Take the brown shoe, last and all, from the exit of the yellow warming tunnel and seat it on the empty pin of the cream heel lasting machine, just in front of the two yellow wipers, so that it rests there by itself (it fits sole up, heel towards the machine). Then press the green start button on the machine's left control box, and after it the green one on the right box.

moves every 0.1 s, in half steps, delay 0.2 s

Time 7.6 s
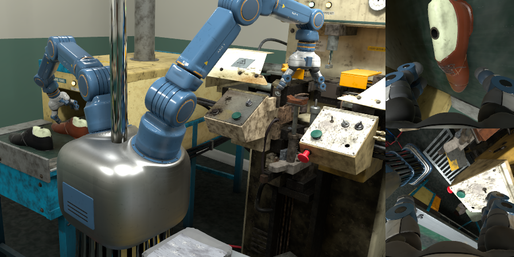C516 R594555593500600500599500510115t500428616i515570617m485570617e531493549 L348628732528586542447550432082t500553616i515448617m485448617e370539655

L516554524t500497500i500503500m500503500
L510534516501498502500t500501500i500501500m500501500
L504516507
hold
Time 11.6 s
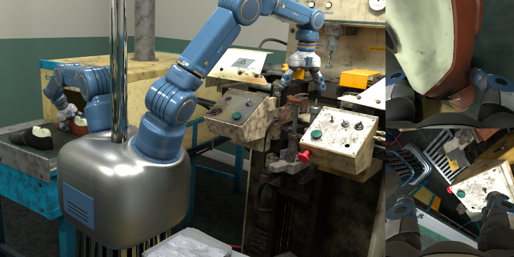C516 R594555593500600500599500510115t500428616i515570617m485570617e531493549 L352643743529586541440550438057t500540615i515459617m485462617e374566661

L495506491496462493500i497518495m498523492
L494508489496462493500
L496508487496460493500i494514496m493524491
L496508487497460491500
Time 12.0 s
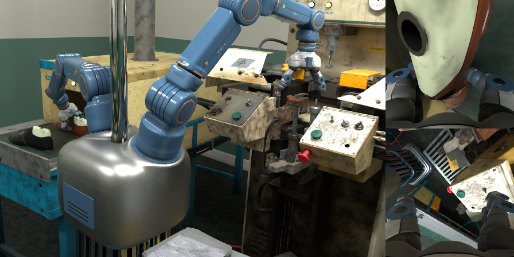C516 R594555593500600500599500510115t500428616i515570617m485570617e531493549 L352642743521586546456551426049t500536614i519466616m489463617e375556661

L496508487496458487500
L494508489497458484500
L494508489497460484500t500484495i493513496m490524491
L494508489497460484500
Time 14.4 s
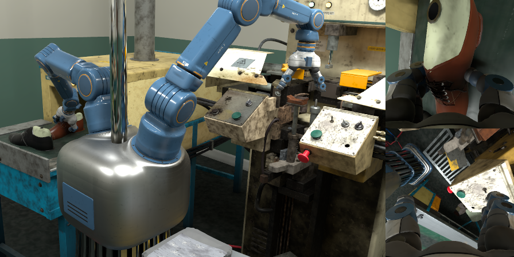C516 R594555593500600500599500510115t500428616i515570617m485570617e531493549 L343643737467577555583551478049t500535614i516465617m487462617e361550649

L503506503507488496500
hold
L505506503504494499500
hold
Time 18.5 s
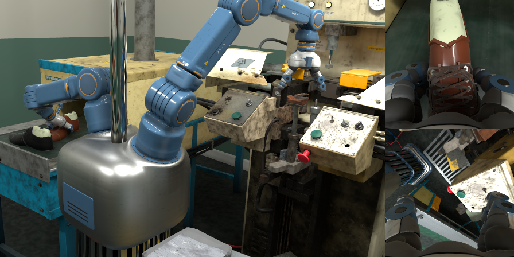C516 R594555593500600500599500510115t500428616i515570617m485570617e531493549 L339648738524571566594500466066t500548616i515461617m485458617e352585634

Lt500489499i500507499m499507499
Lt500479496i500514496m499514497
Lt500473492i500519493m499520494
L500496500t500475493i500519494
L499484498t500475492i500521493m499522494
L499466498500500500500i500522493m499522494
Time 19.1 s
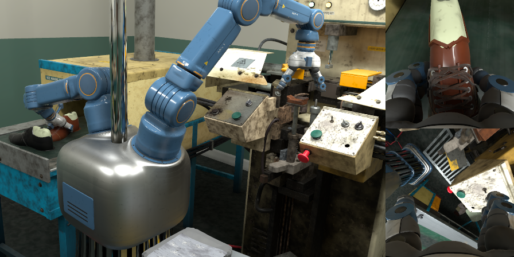C516 R594555593500600500599500510115t500428616i515570617m485570617e531493549 L339648738524571566594500466059t500543615i515463617m486461617e352585634

L500436500496500501500
L496410495491500503500m501520494
L489402487489500504500
L483408474489500504500
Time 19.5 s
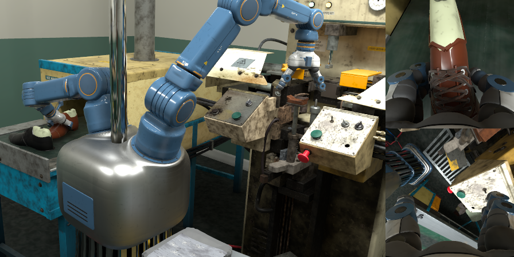C516 R594555593500600500599500510115t500428616i515570617m485570617e531493549 L339644738524572566594500466054t500541615i514466617m484464617e350580632

L471424457491502503500
L459438442492502503500
L452450434494500500500
L455456435
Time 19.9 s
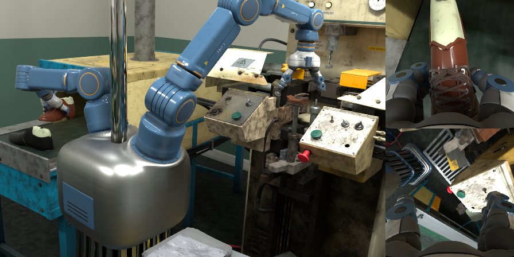C516 R594555593500600500599500510115t500428616i515570617m485570617e531493549 L335624733521578559594500466053t500541615i514466617m485465617e345565628

L465468446498500501500
L477476463
L490486482
hold
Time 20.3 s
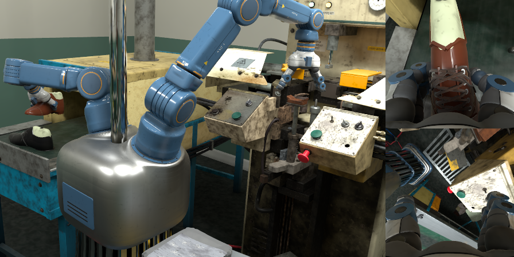C516 R594555593500600500599500510115t500428616i515570617m485570617e531493549 L327616721521580556594499466053t500541615i514466617m485465617e341558617

hold
R498498501503502503500t500502500i500497500m500497500 L511480490497500497500
R495496504506506506500t500505500i500495500m500495500 L525464479496500495500
R493496504507508508500 L529456473498502494500
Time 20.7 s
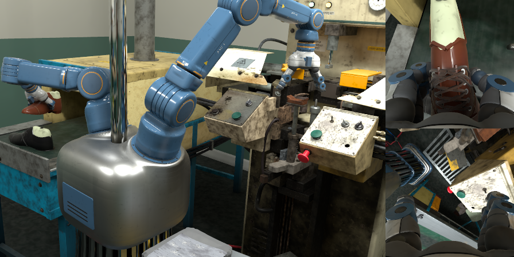C516 R594555593500600500599500510115t500428616i515570617m485570617e531493549 L325614718521580556594499466053t500541615i514466617m485465617e340557616

R493494504507508508500t500504500i500496500m500496500 L531458473497502492500
R492494507507508508500t500502501 L534458476497502491500e490530470
R492494507508508510500t500509503i500493502m500493502e500502500 L533454474495502491500e490586470
R486494509511512513500t500502500i500499500m500499500e505502496 L536442463495500491500e495594472
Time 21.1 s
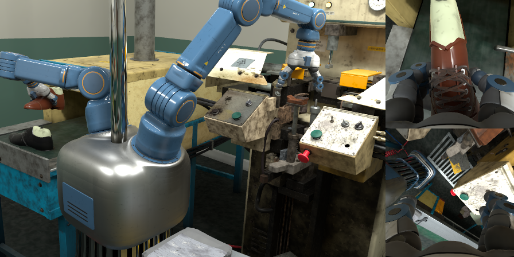C516 R592554594494600504600505505109t500433616i515565618m485565618e531493549 L331607713525581554594494465053t500541615i514466617m485465617e339551611

R483490512514514516500t500507501i500495501m500495501 L548426454494500489500e499570479
R485488513516516518500t500510501i500492501m500492501 L557418449494500487500i502519492m502519493e501546485
R484488514516518518500t500497499i500502499m500502499 L559418451493502485500e501524491
R482490515515516520500 L562424452492502484500e500510494
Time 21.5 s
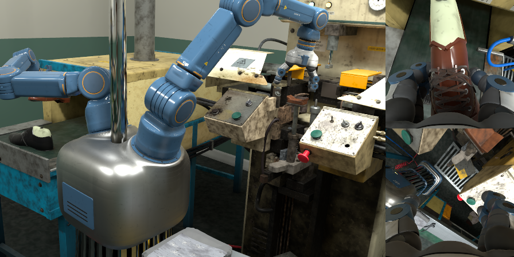C516 R589552597486598513599515498101t500438617i515562619m485562619e532494548 L340595706531581550593486465053t500541615i514466617m485465617e338568604

R482488515515516520500 L567426454492502484500e500504494
R484490514515518518500t500496498 L571426455493502485500e499496498
R482488515515516518500 L575426458492504484500e499488503
R482490515516516518500 L575432460492504484500
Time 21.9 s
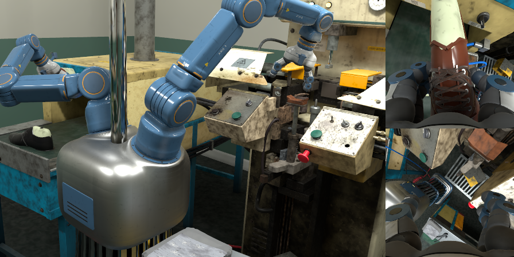C516 R586550600474593527595530488102t500437617i515562618m485562618e533494546 L353579696540579546590475465053t500541615i515467617m485465617e338571602

R482490515517518520500 L580434463492502484500
R481488513515516520500 L585436465492502484500
R483488512515516518500 L586438467494504481500
R482490515515516518500 L589442470494504481500
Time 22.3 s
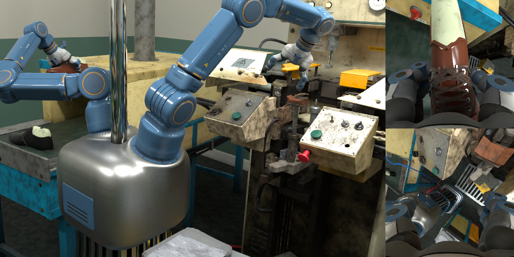C516 R581547604466585541587544480105t500435616i515563618m485563618e533494543 L370565687549577541586463466053t500541615i515467617m486465617e337568602

R480490515515516518500 L590446472492502484500
R482488515516518518500 L593450475492502484500
R484488514516518518500 L595452476492504482500
R482488515515516520500 L597456480492504482500
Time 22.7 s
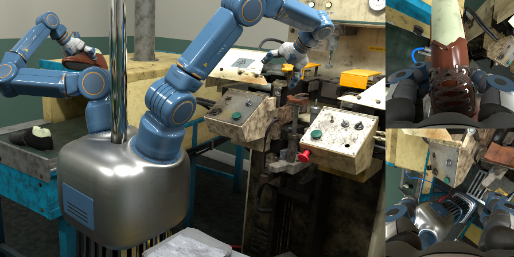C516 R577545607461574554577559475105t500435616i515563618m485563618e532493540 L389553681559572537580451467053t500540615i515466617m486464617e337563604

R482488515515516520500 L598458484492502484500
R482490515515516518500 L601462485492502484500
R482490515515518518500 L601464485494502483500
R480488515516518518500 L599466488494502481500
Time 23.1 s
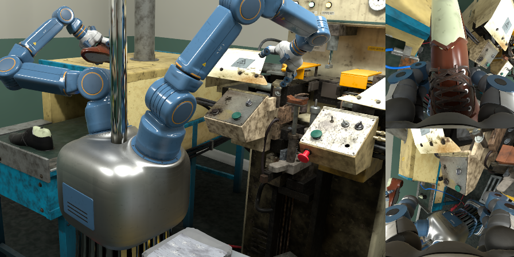C516 R573543610459561567564572474105t500435616i515563618m485563618e530491536 L410544677568566531573439469053t500540615i516466617m486464617e339557611

R481488513516516518500 L599468488492502482500
R481488513515516518500 L602470489492502484500
R482490515515516518500 L604472488494502483500
R482488515515516518500 L604474488494502481500
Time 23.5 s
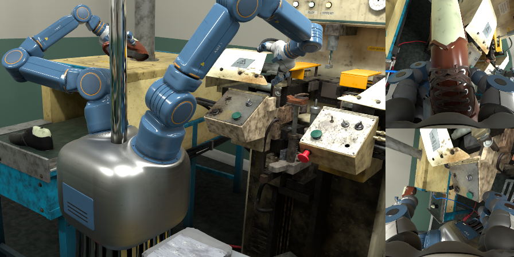C516 R569540614461547579550583475105t500435616i515563618m485563618e528490533 L433538675577559526564429472053t500540615i516466617m486464617e342551621

R480490515515516518500 L602476489492502482500
R480488515516518518500 L601478487492502484500
R481488513516518518500 L603480487494502483500e539452542
R479488513515516520500 L603482487494502481500e544448538
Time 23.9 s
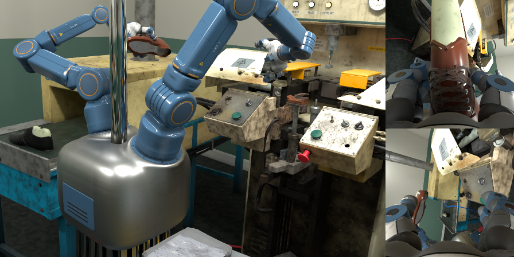C516 R565538617465533588535591479105t500435616i515563618m485563618e525488530 L456533672584550521554420475053t500540615i516466617m486464617e349544632

R480488515515516518500 L604484488494502481500
R480490515515516518500 L604486488494500481500
R480488515516516518500 L603486487494500481500i499520492m499520493
R480488515516516518500 L604488484494502481500
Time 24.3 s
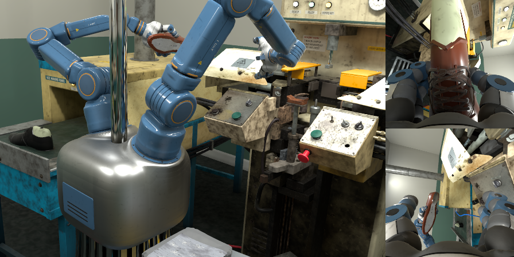C516 R560536621474518595519597487105t500435616i515563618m485563618e523487527 L479530669590540517543412480053t500540615i516466617m486464617e359533641

R480488515515516518500 L605492486494502481500
R480488515515516518500 L605496486492502484500
R483490512514516516500 L604498484492502484500e619370454
R487492506511512513500 L592496484495502485500e621386447
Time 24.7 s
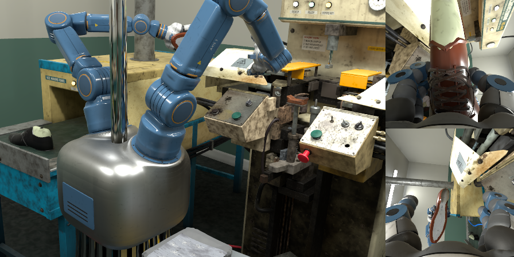C516 R556534624484504599504600497105t500435616i515563618m485563618e521486526 L502529666595529514531406485053t500540615i515466617m485463617e374516645

R492494503507506508500 L575492490497500486500e601432468
R493496504504504505500 L570494494497500486500e582474500
R493498504 L576496494495500485500e578500525
L585498490495500485500e578514539
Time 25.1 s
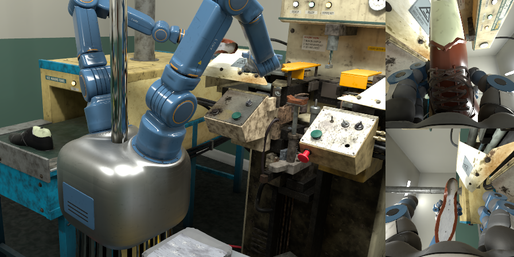C516 R554532626493495600494600505105t500435616i515563618m485563618e520485526 L521530663597520511521403489053t500540615i515466617m485463617e398495638

L578500488496500487500e571518535
L560500490499500490500e557518525
L532498496500498494500
hold
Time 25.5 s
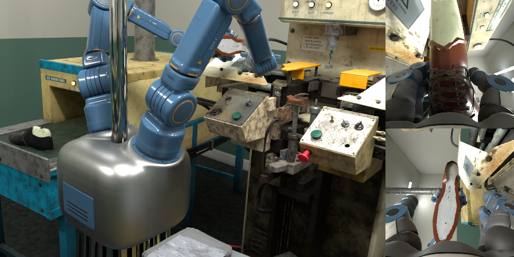C516 R553532627494494600493600506105t500435616i515563618m485563618e520485526 L540530660599509509509401495053t500539615i515465617m485463617e414497645

L500494500502500499500
Lt500479494
hold
hold
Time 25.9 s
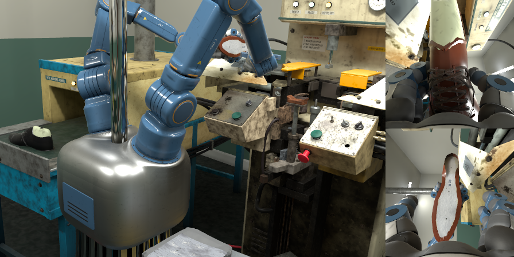C516 R553532627494494600493600506105t500435616i515563618m485563618e520485526 L544530660599506509506400495053t500539615i515465617m485463617e419498647

hold
R497498497 L497494499
R497498497 L497494497
R497498497 L497494497
hold
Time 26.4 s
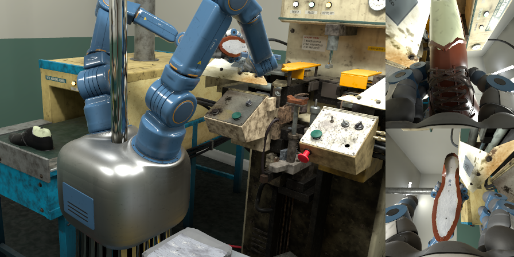C516 R553532627494494600493600506105t500435616i515563618m485563618e520485526 L544530660599506509506400495053t500539615i515465617m485463617e419498647

hold
hold
R483494525497500499500t500505500i500496500m500496500 Li500521491m501521492
R467488551494498500500t500506500
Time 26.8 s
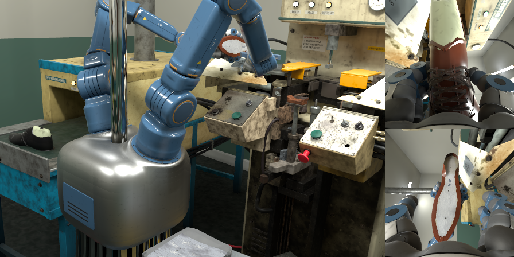C516 R553532627494494600493600506105t500435616i515563618m485563618e520485526 L544530660599506509506400495053t500539615i515465617m485463617e419498647

R453486568492496501500i500496500m500496500
R448488572491498499500t500505500i500496500m500496500
R453490560t500505500i500496500m500496500
R461494542t500505500i500496500m500496500
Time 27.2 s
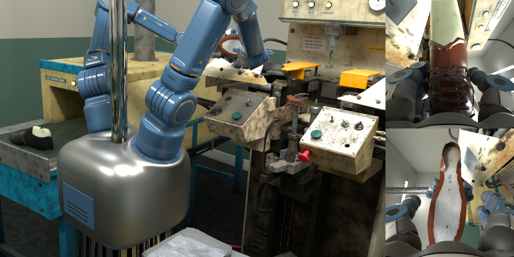C516 R545530638492499600493600501096t500441616i515560618m485560618e519485528 L544530660599506509506400495053t500539615i516465617m486463617e419498647

R478496522500500500500t500505500i500496500m500496500
R492498507t500505500i500496500m500496500
Rt500505500i500495500m500495500
Rt500505500m500495500
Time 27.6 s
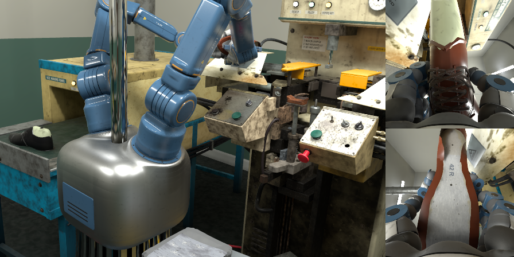C516 R539529646492500600494600499088t500445616i515556618m485556618e519485533 L544530660599506509506400495053t500539615i516465617m486463617e419498647

Rt500505500i500495500m500495500
Rt500505500i500495500m500495500
Rt500505500i500495500m500495500
Rt500499500i500495500m500499500
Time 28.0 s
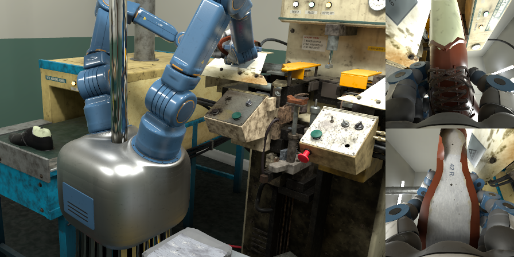C516 R539529646492500600494600499077t500451616i515551617m485550617e519485533 L544530660599506509506400495053t500539615i516465617m486463617e419498647

Rt500505500i500496500m500497500
Rt500515498i500489499m500490499
Rt500525494i500481497m500482497
Rt500526493i500478497m500481497
Rt500526492i500475495m500481496
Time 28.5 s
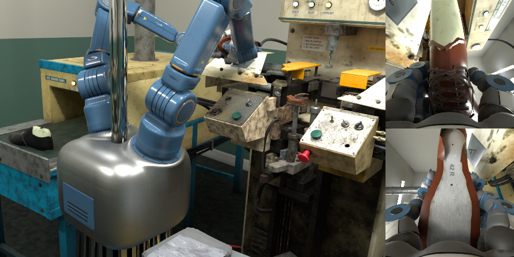C516 R539529647492500600494600499069t500455616i515548617m485545617e519485533 L544530660599506509506400495052t500539615i516465617m486463617e419498647

Rt500525492i500475495
Lt500482494i499522491m499521492
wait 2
L497498499t500491498i500512496m500511497
Lt500499500i500501500m500501500
L496496499t500501500i500499500m500499500
R499498496 L496496499t500502500i500499500m500499500
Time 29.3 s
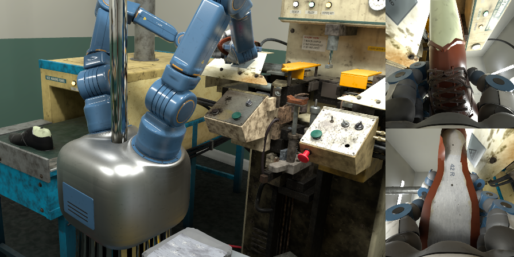C516 R539529647492500600494600499063t500458615i515547617m484542617e519485533 L544530660599506509506400494051t500538615i516465617m486463617e419498646

L496498499t500503500i501500500m501500500
R503498495500500500500i499475495m503483497 L493498498t500503500i501500500m501500500
R518498484499500498500 L480498503t500509501i501492500m501494500
R534498470498500494500 L464496506501500502500t500510500i501487499m500490499
